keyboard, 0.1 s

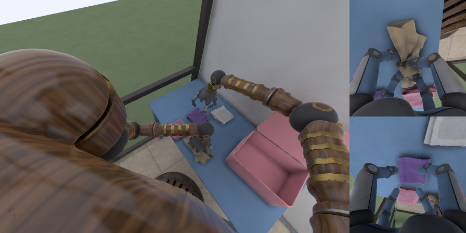R 202 754 563, -13 99 6, -9 4 -99, 79, tips 0 -49 179, 49 0 179, 0 49 179, -50 0 178. L 156 858 275, -1 100 -1, -33 -1 -94, 21, tips 0 17 172, 38 0 173, 0 -23 171, -15 0 170. Base. Head 35 58. Camera 1684, 0 85 53, 100 0 0

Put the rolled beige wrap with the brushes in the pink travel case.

L> r3 s1 x9 thumb 0 -2 -1 index -2 0 0 middle 0 1 0 ring 1 1 0
